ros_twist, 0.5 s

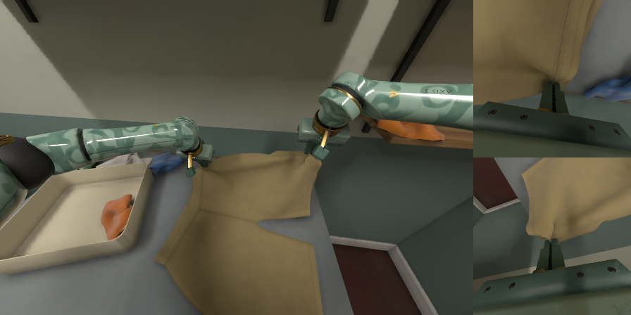R 546 -226 255, 41 -8 -91, 21 98 0, 2. L 609 126 140, 41 -10 -91, 20 98 -2, 3. Base. Head 0 40. Camera 156 0 553, 77 0 -64, 0 -100 0

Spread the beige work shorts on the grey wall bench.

right_twist: {linear: {x: 0.000, y: 0.000, z: 0.000}, angular: {x: 0.00, y: 0.00, z: 0.00}}
right_gripper: {position: 0.000}
left_twist: {linear: {x: 0.000, y: 0.000, z: 0.000}, angular: {x: 0.00, y: 0.00, z: 0.00}}
left_gripper: {position: 0.000}
cmd_vel: {linear: {x: -0.169, y: 0.037}, angular: {z: 0.000}}
head: {pan: 0.00, tilt: 0.00}
